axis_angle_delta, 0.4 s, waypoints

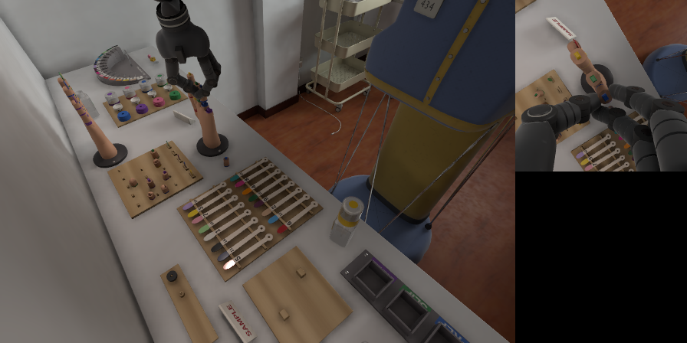R 671 -276 998, -14 -18 -97, -86 51 3, 0, tips 0 -11 174, 15 18 178, -15 -2 173. Base. Camera 853 332 1365, -32 -58 -75, -85 53 -5

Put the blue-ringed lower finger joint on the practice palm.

position: 0.1 0.0 -0.5; rotation: 0.09 -0.28 0.96 0.9; thumb: 0.0 2.6 -1.5; index: 0.0 -3.1 -1.5; middle: 0.0 -1.3 -0.8
base: 0.0 0.0 0.0
